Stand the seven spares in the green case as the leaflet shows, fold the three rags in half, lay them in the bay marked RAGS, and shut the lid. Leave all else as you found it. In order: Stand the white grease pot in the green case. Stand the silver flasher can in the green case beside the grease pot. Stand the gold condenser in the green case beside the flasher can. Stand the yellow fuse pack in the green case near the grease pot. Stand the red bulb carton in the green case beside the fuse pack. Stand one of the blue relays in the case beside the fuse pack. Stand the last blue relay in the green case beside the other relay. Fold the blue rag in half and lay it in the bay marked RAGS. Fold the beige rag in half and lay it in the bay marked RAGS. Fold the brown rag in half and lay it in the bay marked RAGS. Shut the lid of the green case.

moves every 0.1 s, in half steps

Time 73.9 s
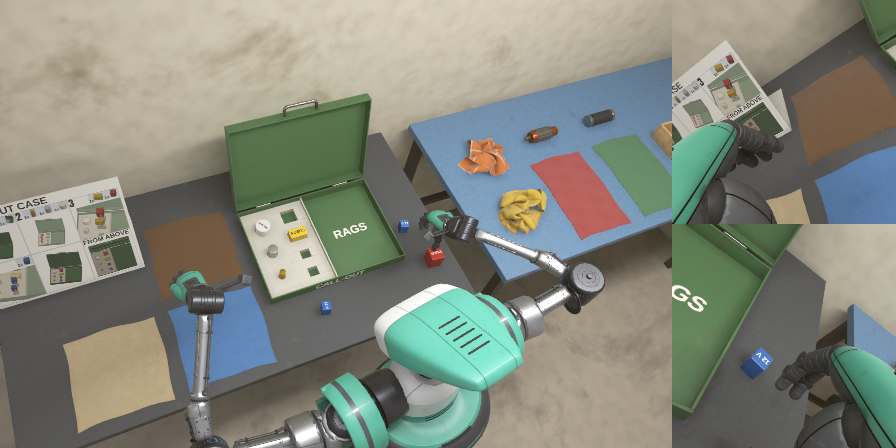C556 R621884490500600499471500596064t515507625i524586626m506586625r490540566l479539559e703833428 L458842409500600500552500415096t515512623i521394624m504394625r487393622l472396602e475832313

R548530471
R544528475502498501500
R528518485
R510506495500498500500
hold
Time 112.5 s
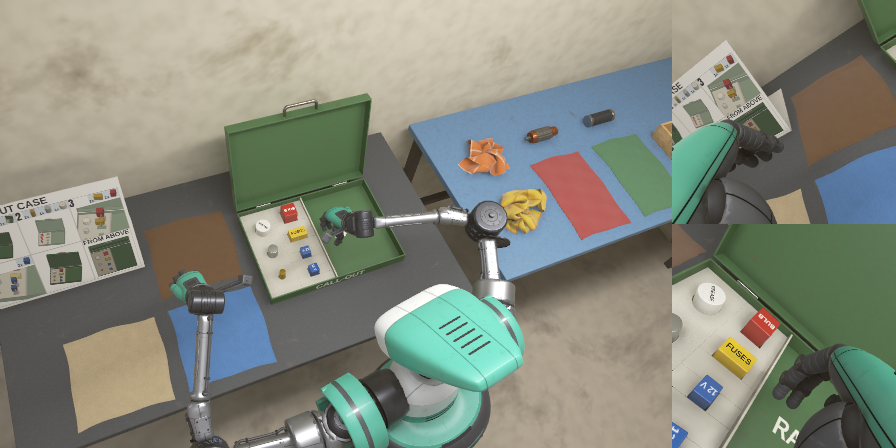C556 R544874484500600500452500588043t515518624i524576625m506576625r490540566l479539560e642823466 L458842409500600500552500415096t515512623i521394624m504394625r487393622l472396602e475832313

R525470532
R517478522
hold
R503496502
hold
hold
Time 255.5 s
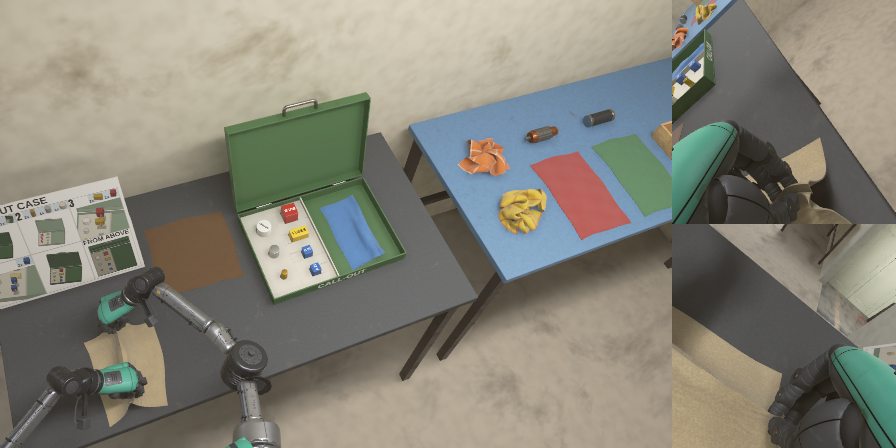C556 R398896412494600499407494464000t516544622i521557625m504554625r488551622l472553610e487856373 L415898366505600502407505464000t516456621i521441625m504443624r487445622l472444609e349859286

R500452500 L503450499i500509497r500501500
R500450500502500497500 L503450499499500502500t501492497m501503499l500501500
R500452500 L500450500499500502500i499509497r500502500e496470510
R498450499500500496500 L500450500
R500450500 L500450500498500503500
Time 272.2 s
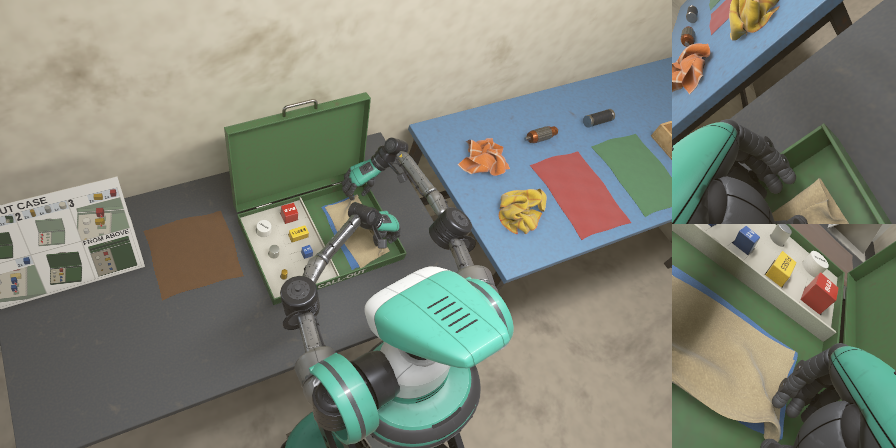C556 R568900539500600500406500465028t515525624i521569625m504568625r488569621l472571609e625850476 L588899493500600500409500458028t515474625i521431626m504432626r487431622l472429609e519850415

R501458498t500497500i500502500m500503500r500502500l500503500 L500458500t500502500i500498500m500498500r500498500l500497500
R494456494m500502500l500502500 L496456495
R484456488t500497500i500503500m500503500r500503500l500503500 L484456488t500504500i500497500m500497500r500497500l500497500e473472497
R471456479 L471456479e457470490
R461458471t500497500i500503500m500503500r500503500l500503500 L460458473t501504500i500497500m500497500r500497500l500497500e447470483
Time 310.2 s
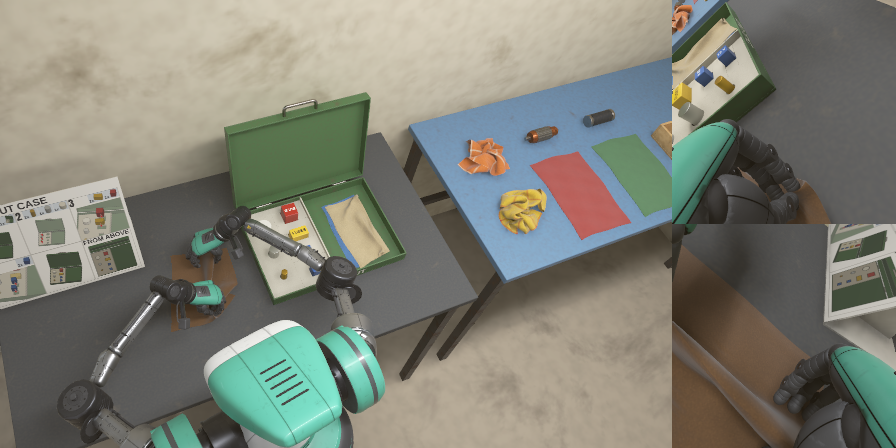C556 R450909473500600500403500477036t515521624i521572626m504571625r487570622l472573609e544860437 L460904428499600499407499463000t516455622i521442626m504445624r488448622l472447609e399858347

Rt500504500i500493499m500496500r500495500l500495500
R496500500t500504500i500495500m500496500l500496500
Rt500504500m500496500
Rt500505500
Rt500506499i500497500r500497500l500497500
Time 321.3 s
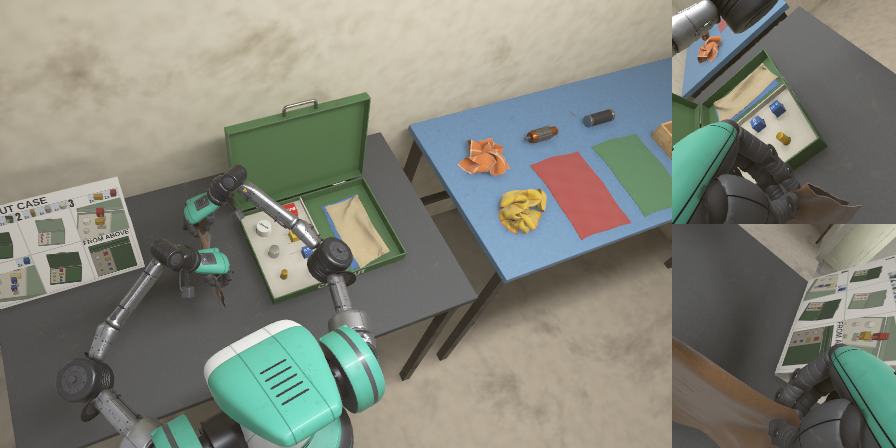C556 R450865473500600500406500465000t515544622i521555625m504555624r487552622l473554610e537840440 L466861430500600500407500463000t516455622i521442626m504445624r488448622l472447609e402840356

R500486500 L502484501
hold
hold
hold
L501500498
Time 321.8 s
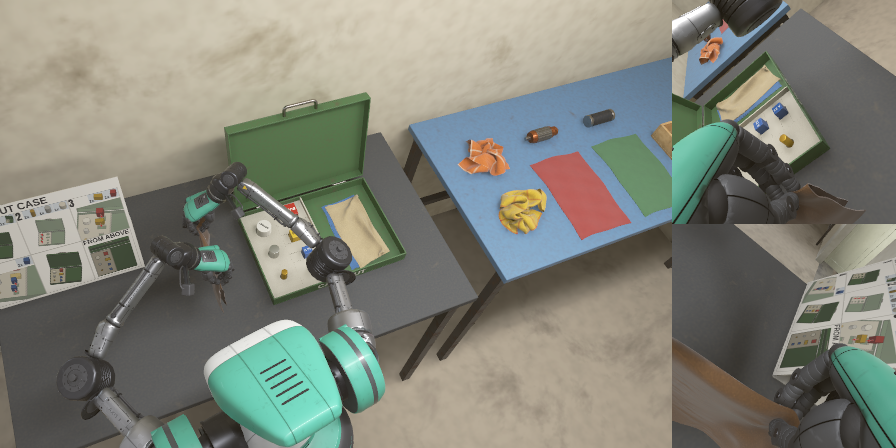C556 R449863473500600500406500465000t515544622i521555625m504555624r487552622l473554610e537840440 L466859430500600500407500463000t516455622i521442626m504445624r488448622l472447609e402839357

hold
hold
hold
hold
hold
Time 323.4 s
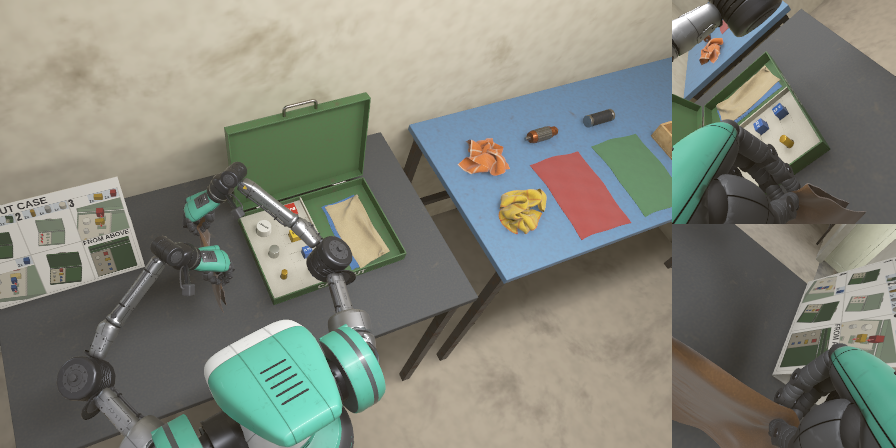C556 R450863473500600500406501465000t515544622i521555625m504555624r487552622l473554610e538840441 L467859430501600500407501463000t516455622i521442626m504445624r488448622l472447609e403840357

R506498501 B496475500
L508500503502500501500 B495467500
B494460500
B494455500
B494450499
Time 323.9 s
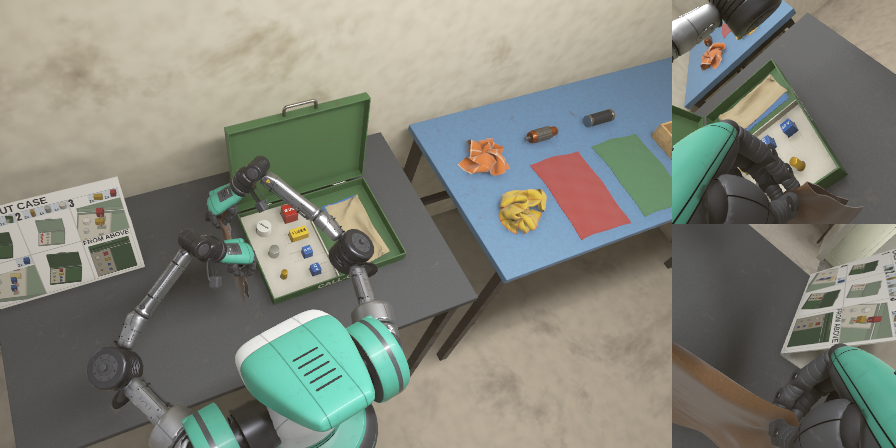C556 R464863479500600500406500465000t515544622i521555625m504555624r487552622l473554610e554839448 L481859436500600501407501463000t516455622i521442626m504445624r488448622l472447609e419840364

B493445499
B492442500
B492440500
B492438499
B492438499
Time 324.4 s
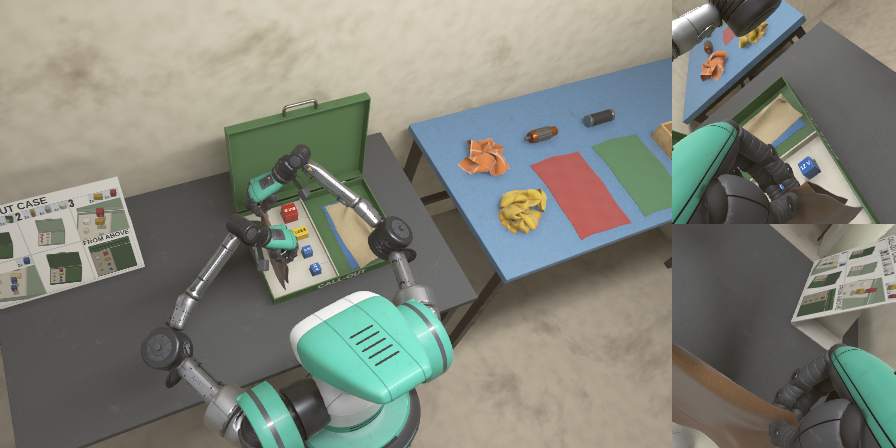C556 R494863493500600500406500465000t515544622i521555625m504555624r487552622l473554610e581839460 L511859450500600501407501463000t516455622i521442626m504445624r488448622l472447609e446840377

B492439500
B492441500
B492444500
B493448499
B494454499
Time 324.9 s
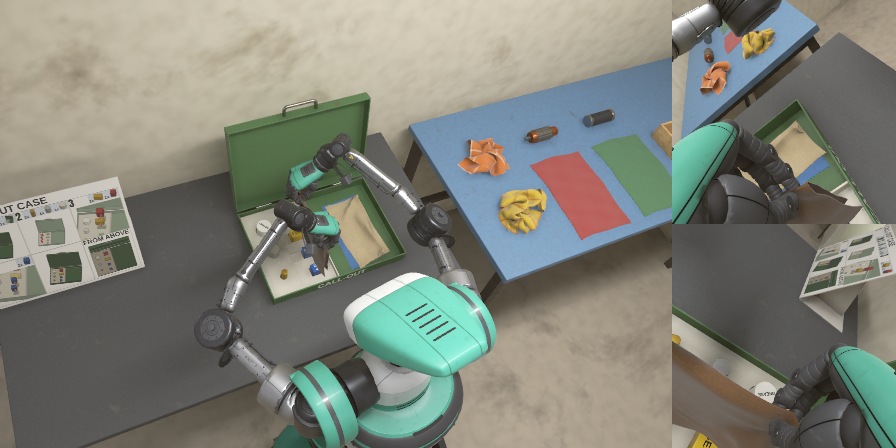C556 R519863504500600500406500465000t515544622i521555625m504555624r487552622l473554610e608840473 L536859461500600501407500463000t516455622i521442626m504445624r488448622l472447609e473840389

B495459500
B495466500
B496473500
B497481500
B499488500
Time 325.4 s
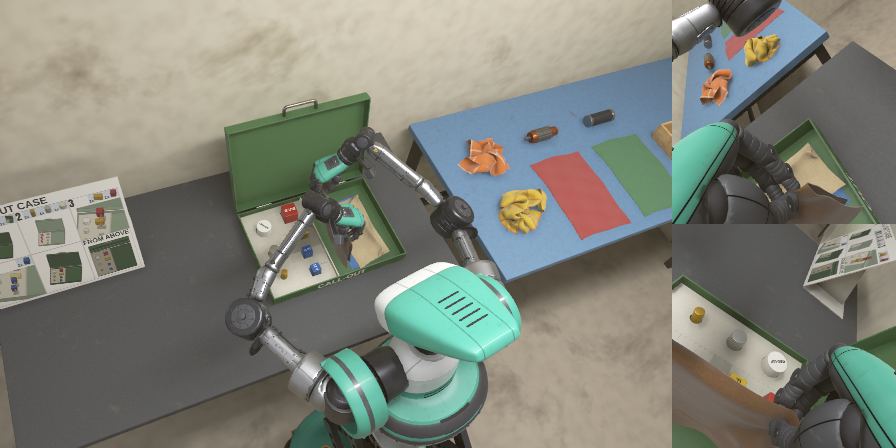C556 R537863512500600500406500466000t515544622i521555625m504555624r487552622l473554610e624840479 L554859469500600501407500463000t516455622i521442626m504445624r488448622l472447609e488840396

hold
hold
hold
hold
hold
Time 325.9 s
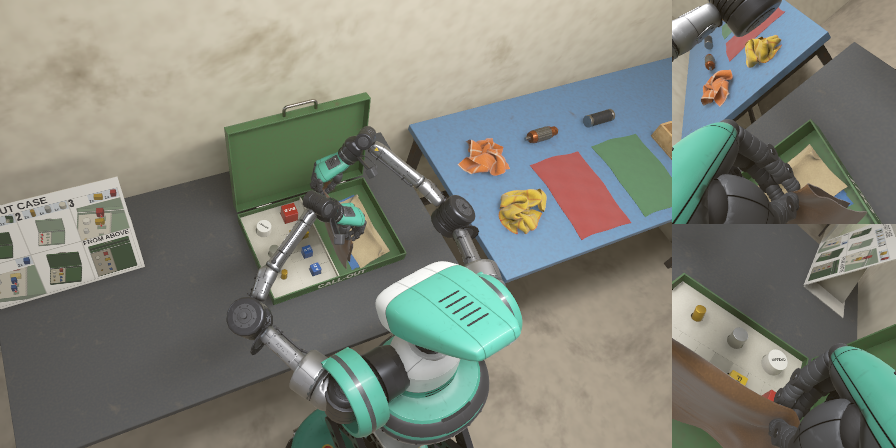C556 R537863513500600500406500466000t515544622i521555625m504555624r487552622l473554610e624840480 L554859470500600501407501463000t516455622i521442626m504445624r488448622l472447609e489840397

hold
hold
hold
hold
hold
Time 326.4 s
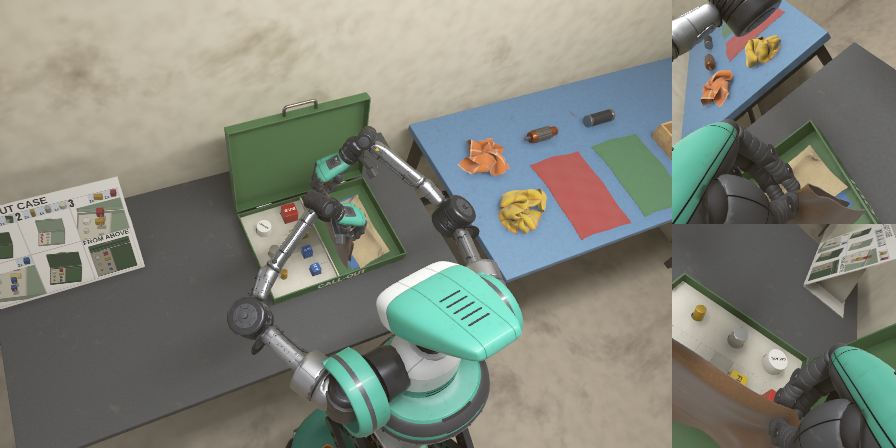C556 R537863513500600500406500466000t515544622i521555625m504555624r487552622l473554610e625840480 L554859470500600501407501463000t516455622i521442626m504445624r488448622l472447609e489840397

hold
hold
hold
hold
hold
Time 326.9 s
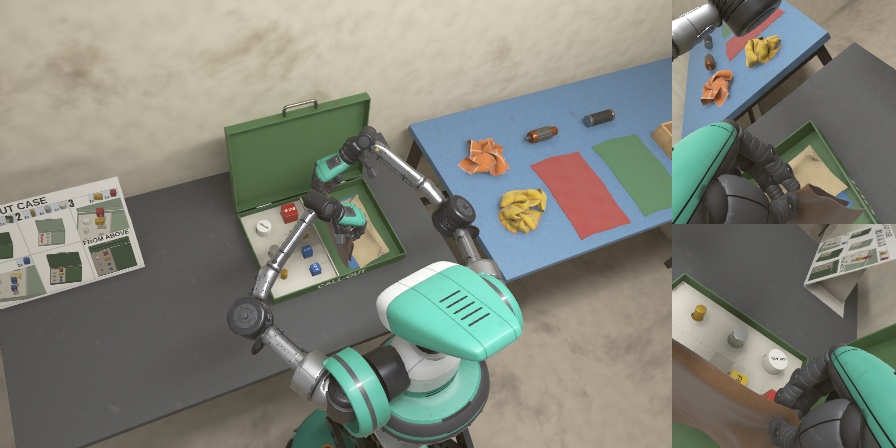C556 R538863513500600500406500466000t515544622i521555625m504555624r487552622l473554610e625840480 L554859470500600501407500463000t516455622i521442626m504445624r488448622l472447609e489840397

hold
hold
hold
hold
hold
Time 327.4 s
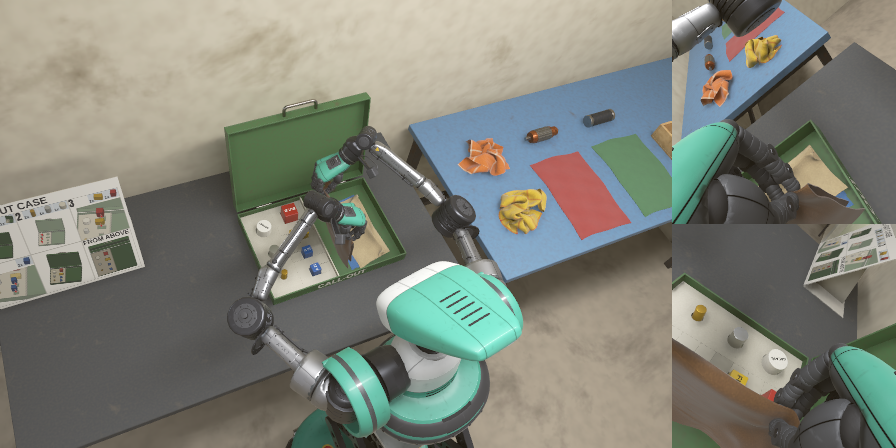C556 R538863513500600500406500466000t515544622i521555625m504555624r487552622l473554610e625840480 L554859470500600501407500463000t516455622i521442626m504445624r488448622l472447609e489840397

hold
hold
R499508506 L500508507
R499516513 L500516514500498500500
R498526522 L498526522500496500500
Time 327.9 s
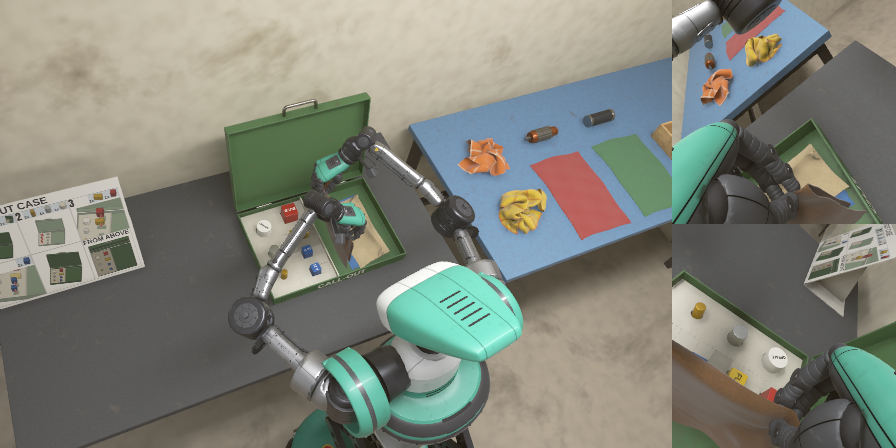C556 R537864514500600500406500466000t515544622i521555625m504555624r487552622l473554610e624840480 L554860471500600501407501463000t516455622i521442626m504445624r488448622l472447609e490840397

R498532527 L496530528500494500500
R496534528500498500500 L497534531500494500500
R498534527 L501534529500496500500
R502534523 L505534522499498502500
R506538518 L507536519499498502500
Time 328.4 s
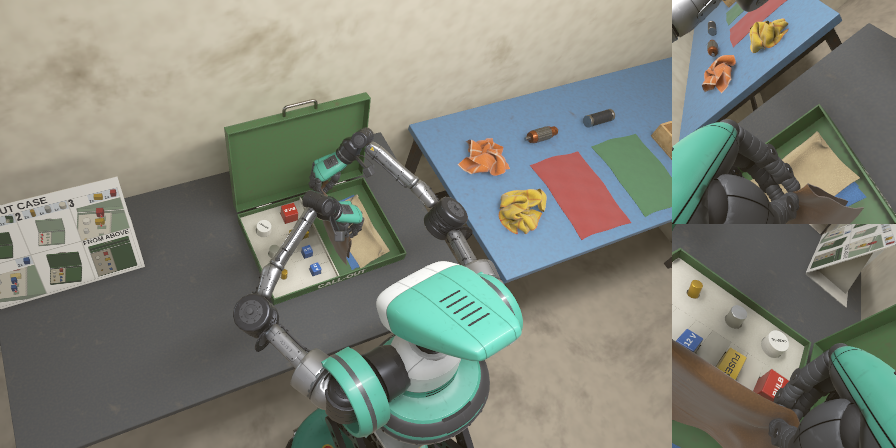C556 R537873521500600500407500465000t515544622i521555625m504555624r487552622l473554610e619841478 L554869478500600500409500459000t516455622i521442626m504445624r488448622l472447609e493843400

R511538512 L513538513
R515540510 L518540509
R521536508 L521538508
R522536509501500503500 L524536510501500503500
R524532510500500504500 L528534512
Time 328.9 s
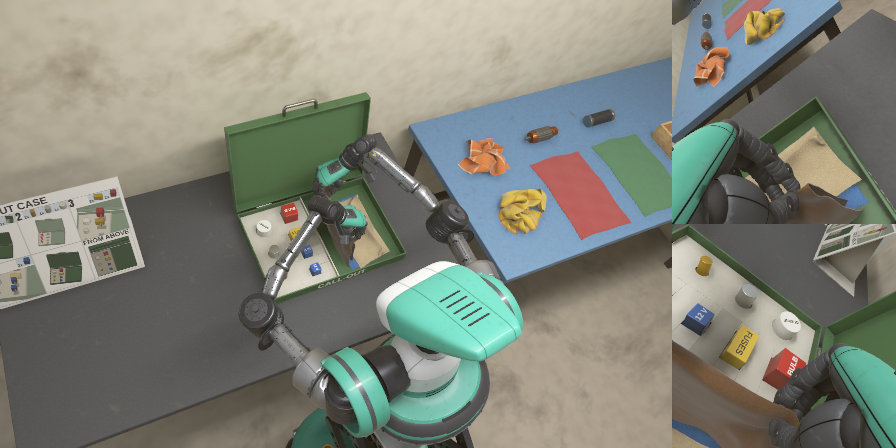C556 R540882523500600500406500465000t515544622i521555625m504555624r487552622l473554610e622846479 L558878481500600500409500459000t516455622i521442626m504445624r488448622l472447609e496848403

R528530512497500505500 L530530512500498504500e519498519
R529524511496500507500 L534528514499500506500
R529524511496500507500 L534526514497500508500
R529522511497500508500 L535526515496500507500
R529524513497500508500 L535526515496500507500
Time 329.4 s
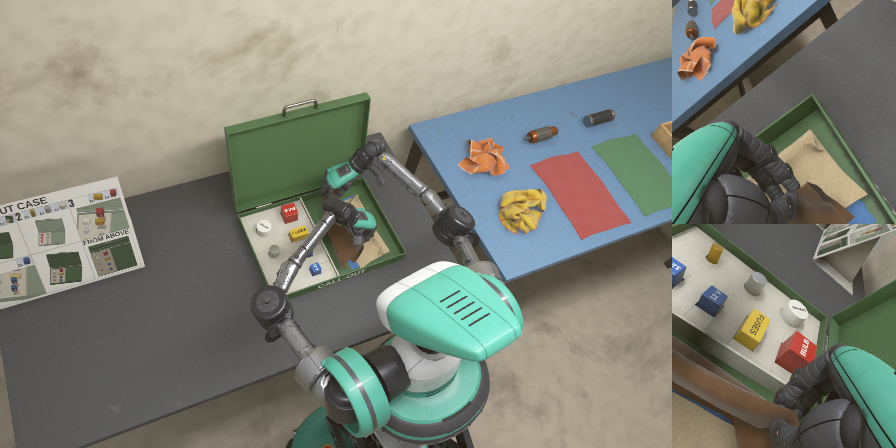C556 R548890526494600497407494465000t515544622i521555625m504555624r487552622l473554610e628850479 L567886484494600497409493458000t516455622i521442626m504445624r488448622l472447609e503848408

R529522513497500508500 L535526515497500508500
R530522512496500507500 L536526513497500508500
R530520512496500507500 L536526513499500506500
R532522513497500505500 L535526515499500506500
R531522515499500506500 L534526514499500506500
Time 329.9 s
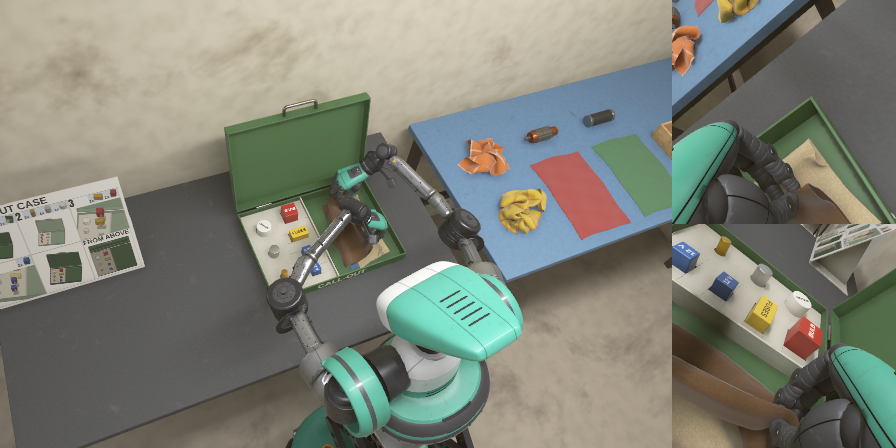C556 R555896530488599495407487465000t515544622i521555625m504555624r487552622l473554610e633854479 L575893488488599495410487459000t516455622i521442626m504445624r488448622l472447609e512848414

R530522512497500508500 L534526514497500508500e539488520
R532522513496500507500 L534526514497500508500e541480521
R532520513496500507500 L534526514497500508500e544484520
R528518512497500505500 L532524513499500506500
R524516510498500503500 L527522510
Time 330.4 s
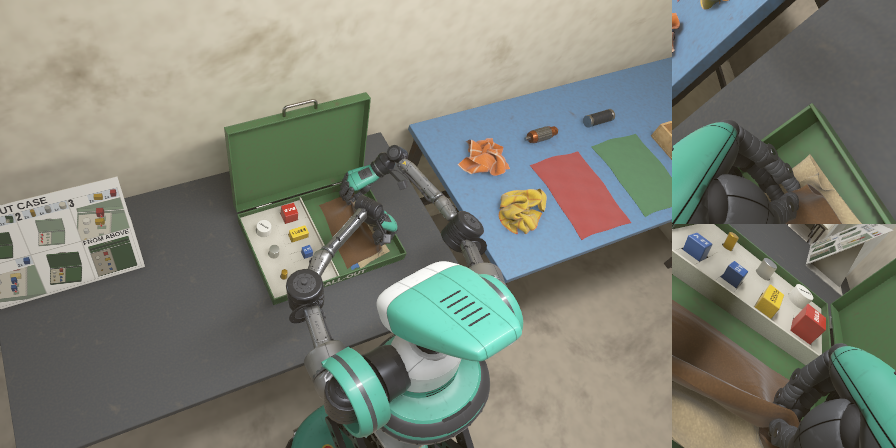C556 R563901533482598492408480465000t515544622i521555625m504555624r487552622l473554610e636857478 L583900492481598492411480459000t516455622i521443626m504445624r488448622l472447609e523846419

R518510509 L519516507
R513508506 L513512506500500500500
hold
hold
hold
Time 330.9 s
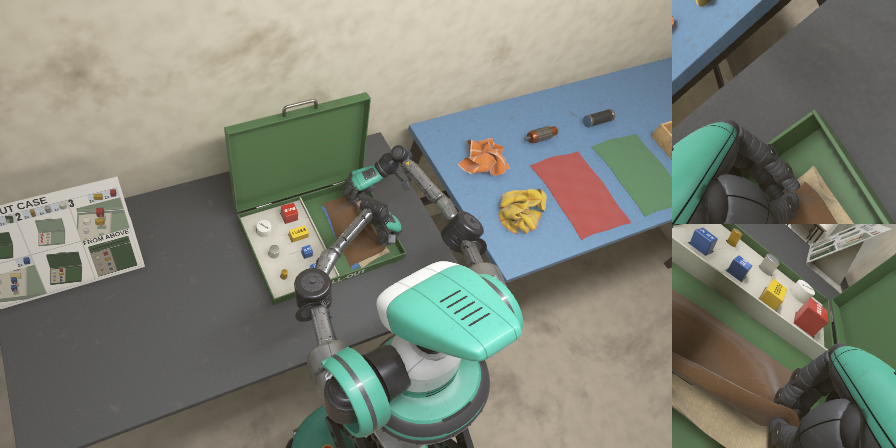C556 R566903534481598491408479465000t515544622i521555625m504555624r487552622l473554610e636857478 L586903493481598492411479459000t516455622i521443626m504445624r488448622l472447609e527847420

R503498499501500498500 L500498500501500498500
R504498500503500495500t501505498i499495498m501500500r500502500l500502500 L500498500502500497500t501495498i499508497m500501500r500499500l500498500
R506498501503500495500t500496501i499500500m500503501r500506500l500505500 L500498500501500494500t500504501i499503499m500498501r500495500l500495500
R506498501503500495500t500491503i500504501m500505502r500508500l499508500 L500498500503498492500t499510502i500499499m500496501r500492500l500494500
R508500503503500495500t500487503i500508501m500508502r500508500l501505499 L501498498503498492500t500513503i500496500m500493501r500492500l500494500
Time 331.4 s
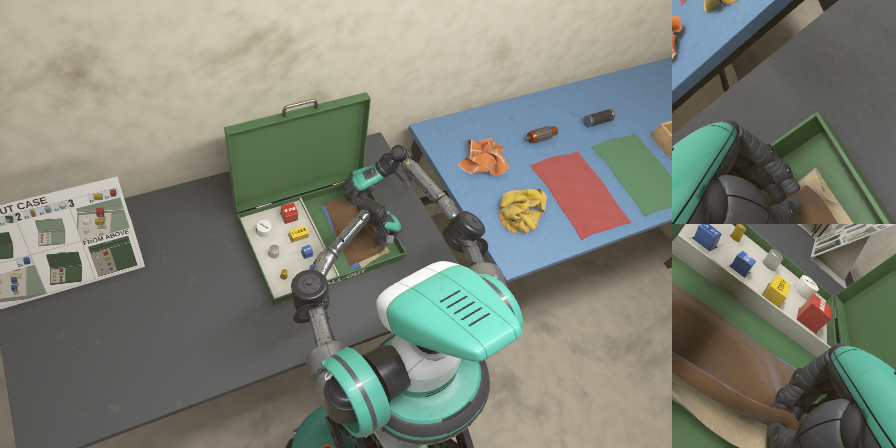C556 R567903535485599493408483465006t515538624i521558625m504559625r487559622l472560609e637856479 L587902493485599493410484458004t515461623i521443625m504442625r488442621l472441609e526848419

R505498503504500493500t500492502i500505501m500503501r500504500l500505500 L498498499503500495500t500509502i500496500m500496500r500496500l500495500
R505498503504500493500t500492500i500506500m500505500r500506500l500508500 L500498500503500495500t500507500i500495500m500496500r500495500l500494500
R506498501501500494500t500499500i500501500m500500499r500502500l500503500 L500498500503500495500t500502500i500498500r500497500
R506500501501502494500t500495500i500505500m500506500r500506500l500506500 L500500500501500494500t500504500i500495500m500496500r500495500l500495500
R504498500503502495500t500499500i500501500m500502500r500502500l500501500 L498498499501500494500i500497500r500497500
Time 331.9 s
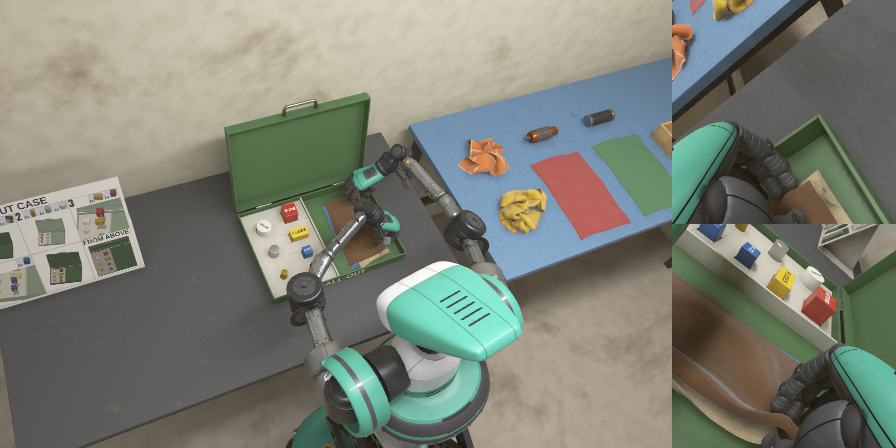C556 R568903536490599496407489465022t515528625i521565626m504566625r487566622l473568609e637855479 L587902493490599495410489458020t515470624i521436625m504436625r488435621l472433609e523849418

R506498501504500493500t500494499i500506499m500507500r500506500l500507500 L500498500501500494500t500504500i500495500m500495500r500496500l500495500
R506498501t500499500i500501500m500501500r500501500l500501500 L500498500504500493500t500503500
R506496501503500495500t500494500i500505500m500505500r500505500l500505500 L503496499504500493500
R508494503503500495500t500497500i500503500m500502500r500502500l500502500 L504490500503500492500r500499500
R511492505501500494500t500496500i500504500m500503500r500504500l500504500 L508482503504500490500t500501500e492494497
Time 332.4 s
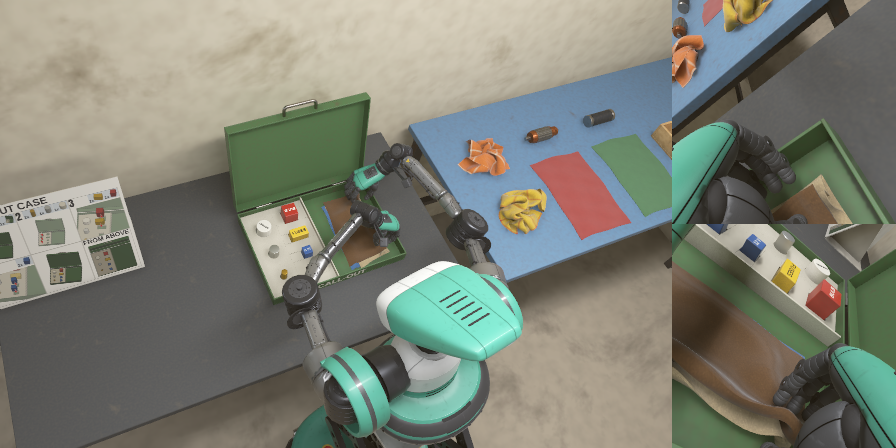C556 R570902536495600499406495465033t515523624i521571625m504571625r487571622l472573609e639855479 L588901494497600498409496458027t515474624i521432625m504432625r488432622l472429609e521851417

R513490506501500494500i500502500r500501500l500502500 L508476503504500490500t500502500i500499500m500499500r500498500l500499500e491488499
R513488506504500493500t500498500i500502500m500502500r500502500l500502500 L506468501503500495500e490480501
R511486505504500493500 L502460501t500502500i500498500m500498500r500498500l500498500e492474502
R510474504 L493456496t500502500e485472498
R506460501 L482458487t500503500i500498500m500498500r500498500l500498500e475476491
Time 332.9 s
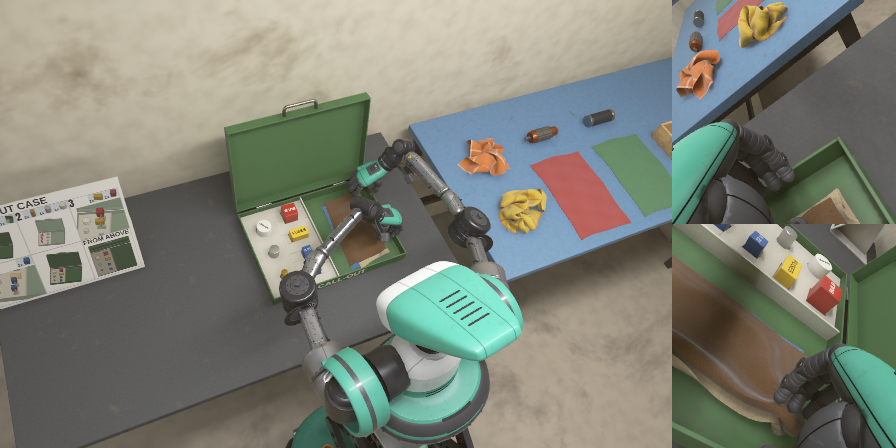C556 R573899538500600501406500465037t515521624i521573625m504573625r487573622l472575609e640852480 L588893494500600500409500458031t515476624i521430625m504430625r488429622l472428609e518846417

R502454497 L471462475t500502500
R500454493t500499500i500501500m500501500r500501500l500501500 L462464467t500502500i500498500m500498500r500498500l500497500
R500452486 L455466463
R499454478t500498500i500502500m500502500r500502500l500502500 L452466463t500502500i500497500m500498500r500498500l500498500
R500454474i500501500 L454466464i500498500m500498500
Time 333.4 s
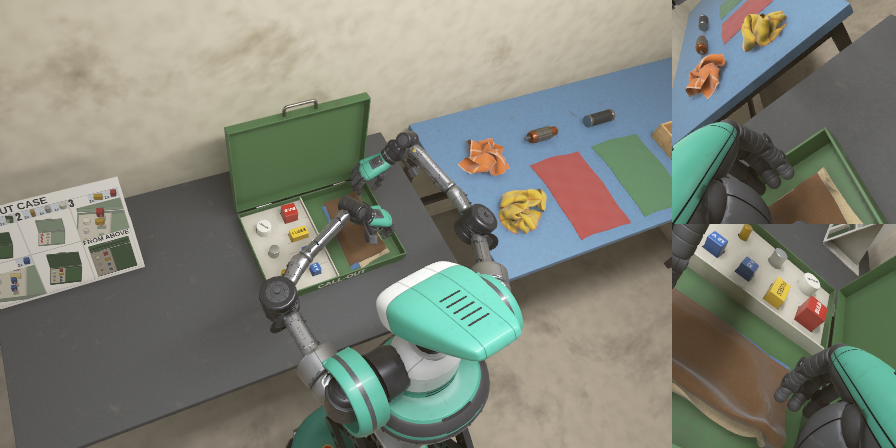C556 R573886535500600501406500465040t514520624i521575625m504575625r487575622l472577609e644849480 L577883485500600500409500458037t514479624i521427625m504427625r488426622l472424609e506843411

R500456474t501498500i500502500m500502500r500502500l500502500 L457466464t500503500i500498500m500497500r500498500l501498500e455482470
R500454474i500501500 L455468463m500498500r500498500
R498454473t500498500i500502500m500501500l500502500 L455468463t501503500i500498500m500498500r500497500l500497500
R497454475i500501500m500501500r500501500 L454466464r500498500
R497456475t500498500i500501500m500501500r500501500 L456466465t500502500i500498500m500498500r500498500l500498500
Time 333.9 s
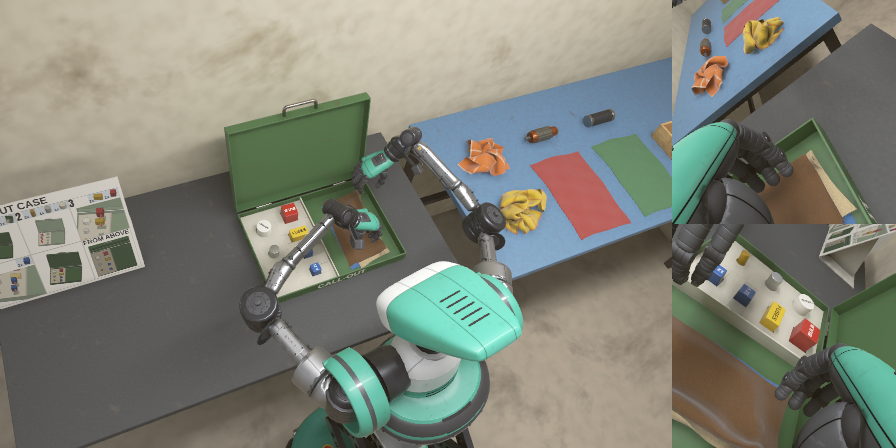C556 R573874528500600501406500465044t515517624i521577625m504577625r487577622l472579609e649846480 L566875476500600500409500458044t515483624i521424625m504424625r487423622l472421609e495839403

R498460477r500501500 L459470467
R501464479i500501500m500501500r500501500l500501500 L465474469t500501500i500499500l500499500
R501472484 L473480479i500499500
R499480490 L482486484
R499490494 L491492492
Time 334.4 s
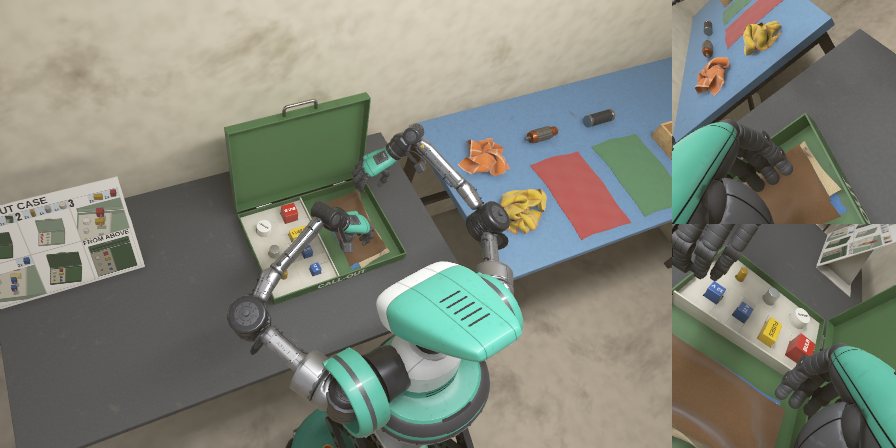C556 R573867524499600501406500465046t515516624i521577625m504578625r487578622l472580609e651844480 L559870470500600500409500458046t515484624i521423625m504423625r487422622l472420609e489838396

hold
L500500500
hold
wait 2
L486500489501492498500t500501500m500499500r500499500l500499500e486494482
L468502475501484498500t500502500i500499500m500498500r500498500
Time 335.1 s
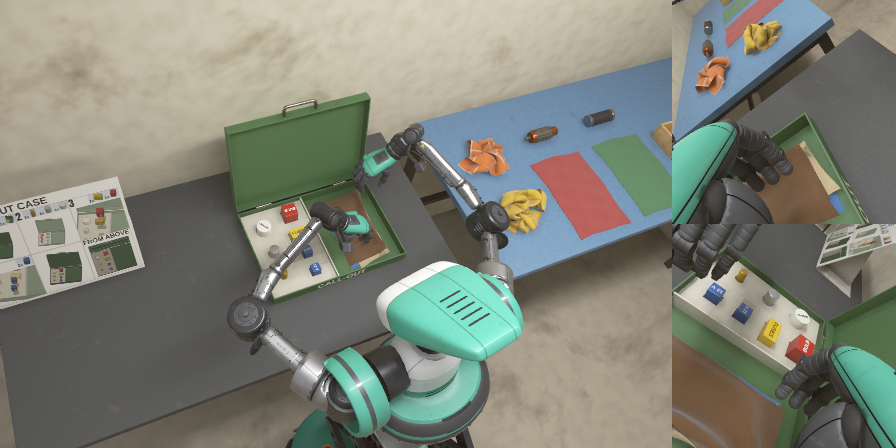C556 R573867524499600501406500465046t515516624i521578625m504578625r487578622l472580609e651844480 L558870469500600500410500456046t515484624i521422625m504422625r487422622l472420609e487838394

L451502462500478500500l500499500
L441504454500474500500t500502500i500498500r500498500l500498500
L436504451500470500500r500499500
L436504451500470500500t500502500i500498500m500499500r500499500
L438504452499470502500t500501500r500499500e469492417
